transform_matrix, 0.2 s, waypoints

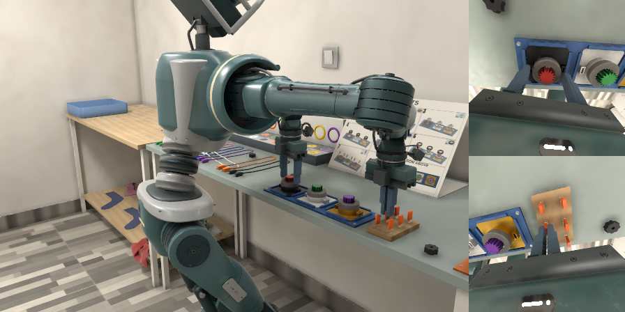R 368 -342 48, 1 0 -100, 19 -98 0, 5. L 298 -9 53, 0 0 -100, 1 -100 0, 63. Base. Camera -372 -1037 456, 41 87 -26, 90 -43 -3
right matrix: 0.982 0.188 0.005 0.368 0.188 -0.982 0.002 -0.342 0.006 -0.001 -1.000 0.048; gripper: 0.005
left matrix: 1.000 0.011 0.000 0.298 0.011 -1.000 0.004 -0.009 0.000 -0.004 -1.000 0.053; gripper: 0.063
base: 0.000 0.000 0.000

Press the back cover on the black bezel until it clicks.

right matrix: 0.981 0.196 0.000 0.368 0.196 -0.981 -0.003 -0.342 0.000 0.003 -1.000 0.048; gripper: 0.000
left matrix: 1.000 0.010 0.000 0.297 0.010 -1.000 0.003 -0.009 0.000 -0.003 -1.000 0.057
